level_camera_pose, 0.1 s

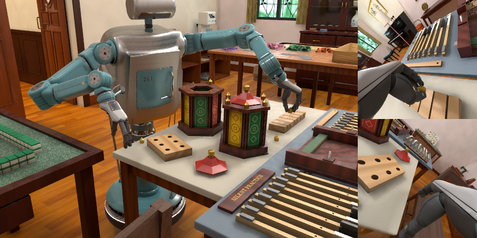R -214 475 1103, 0 100 0, 58 0 -81, 96, tips 15 -12 123, 21 106 124, 4 106 125. L 475 455 1362, 1 100 0, -98 1 -18, 11, tips 15 -31 124, 24 -58 126, 6 -56 125. Base. Camera 544, 0 34 94, 100 1 0
R446619526500600500558500419096t500500500i500500500m500500500 L619614590501600500402501482011t500500500i500500500m500500500 B500500500

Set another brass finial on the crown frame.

R447619526 L608607590500600500400500499000t500492498i499504498m500505498
